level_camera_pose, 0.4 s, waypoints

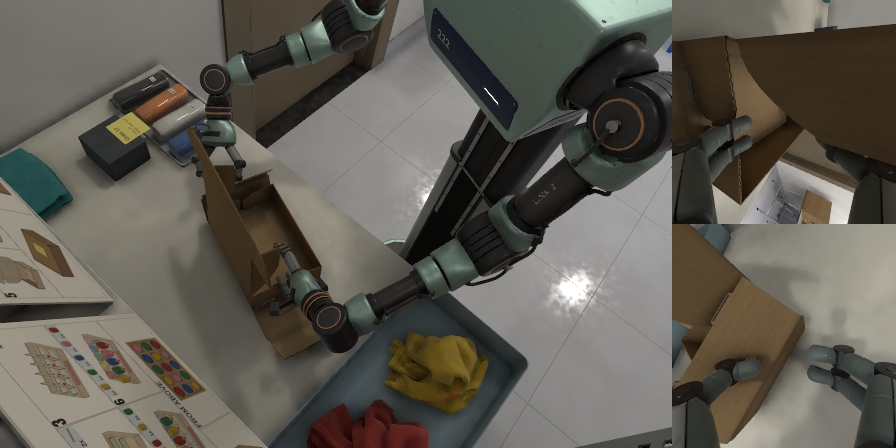R -154 992 683, 6 69 -72, -83 44 35, 45, tips 0 -31 129, 12 31 131, -12 31 131. L 3 972 468, -45 47 76, -23 -88 41, 67, tips 0 43 142, 12 -42 144, -12 -42 143. Base. Camera 1080, 11 86 51, 99 -12 0
R461748421506569428417544535045t500500500i500500500m500500500 L501743367455547576477412541067t500500500i500500500m500500500 B500500500

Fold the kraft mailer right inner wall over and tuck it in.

R466751414494572431428545553046t500499500 L501744367455547576477412541078t500499500i500486500m500492500
